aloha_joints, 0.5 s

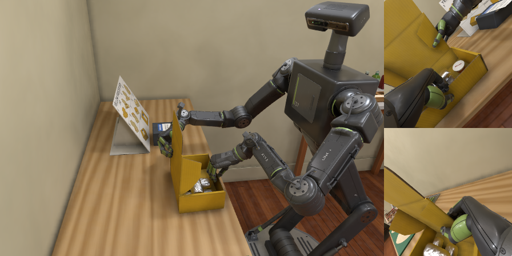R joints 36 12 -12 65 84 -60 10, 600 -52 945, -17 94 -30, 99 16 -4, 5, tips 15 26 124, 23 46 124, 4 48 125, -11 48 120, -27 49 109. L joints 51 29 -85 118 7 -78 77, 429 17 858, 17 -5 -98, -96 23 -18, 0, tips 16 -38 124, 21 -52 126, 5 -50 123, -12 -47 121, -28 -49 109. Torso joints 453. Base. Camera 686 914 1565, -15 -87 -47, -99 16 2
[0.885, 0.511, -1.486, 2.054, 0.130, -1.369, 1.339, 0.00, 0.016, -0.038, 0.124, 0.021, -0.052, 0.126, 0.005, -0.050, 0.123, -0.012, -0.047, 0.121, -0.028, -0.049, 0.109, 0.625, 0.209, -0.215, 1.132, 1.462, -1.050, 0.182, 0.06, 0.015, 0.026, 0.124, 0.023, 0.046, 0.124, 0.004, 0.048, 0.125, -0.011, 0.048, 0.120, -0.027, 0.049, 0.109, 0.453, 0.000, 0.000, 0.000]

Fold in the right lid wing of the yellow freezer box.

[0.886, 0.512, -1.484, 2.060, 0.136, -1.378, 1.333, 0.13, 0.016, -0.030, 0.124, 0.022, -0.064, 0.125, 0.004, -0.058, 0.123, -0.012, -0.061, 0.122, -0.029, -0.058, 0.109, 0.587, 0.231, -0.208, 1.196, 1.463, -1.057, 0.206, 0.23, 0.015, 0.019, 0.124, 0.023, 0.060, 0.124, 0.004, 0.062, 0.124, -0.013, 0.064, 0.122, -0.027, 0.060, 0.109, 0.453, 0.000, 0.000, 0.000]
